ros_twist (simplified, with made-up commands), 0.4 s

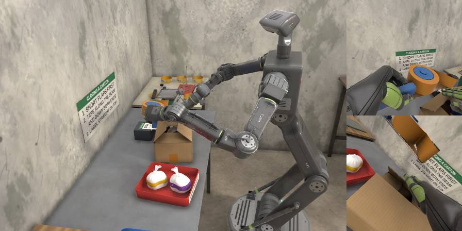R 526 133 186, 16 8 -98, 89 42 17, 30, tips 56 104 74, 27 143 97, 5 154 102, -18 145 97, -40 122 85. L 554 386 346, 32 -62 -72, -94 -13 -31, 15, tips 19 -24 125, 22 -56 125, 5 -53 123, -11 -48 114, -23 -40 102. Base. Camera 12 1485 959, 34 -83 -45, -93 -35 -5

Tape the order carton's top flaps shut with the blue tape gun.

right_twist: {linear: {x: -0.051, y: -0.014, z: -0.086}, angular: {x: 0.04, y: -0.08, z: 0.00}}
right_gripper: {position: 0.029}
right_thumb: {thumb_x: 0.000, thumb_y: 0.000, thumb_z: 0.000}
right_index: {index_x: 0.000, index_y: 0.000, index_z: 0.000}
right_middle: {middle_x: 0.000, middle_y: 0.000, middle_z: 0.000}
right_ring: {ring_x: 0.000, ring_y: 0.000, ring_z: 0.000}
right_little: {little_x: 0.000, little_y: 0.000, little_z: 0.000}
left_twist: {linear: {x: 0.004, y: -0.093, z: 0.043}, angular: {x: 0.53, y: -0.28, z: -0.34}}
left_gripper: {position: 0.000}
left_thumb: {thumb_x: 0.000, thumb_y: 0.000, thumb_z: 0.000}
left_index: {index_x: 0.000, index_y: 0.000, index_z: 0.000}
left_middle: {middle_x: 0.000, middle_y: 0.000, middle_z: 0.000}
left_ring: {ring_x: 0.000, ring_y: 0.000, ring_z: 0.000}
left_little: {little_x: 0.000, little_y: 0.000, little_z: 0.000}
cmd_vel: {linear: {x: 0.000, y: 0.000}, angular: {z: 0.000}}
